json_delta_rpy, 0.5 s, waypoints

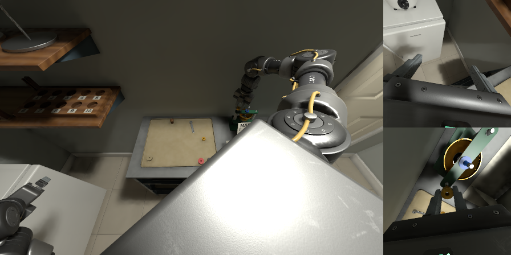R 366 -688 198, 0 1 -100, -99 -15 0, 26. L 512 324 338, 69 21 -69, 29 -96 0, 110. Base. Head -41 54. Camera 106 -48 811, 45 -38 -81, -65 -76 0

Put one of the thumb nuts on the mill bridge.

{"right": {"position": {"x": 0.6, "y": -7.9, "z": -16.3}, "rotation": {"roll": -0.4, "pitch": 0.3, "yaw": 0.0}, "grip": 0.14}, "left": {"position": {"x": 0.2, "y": 0.0, "z": -0.1}}}
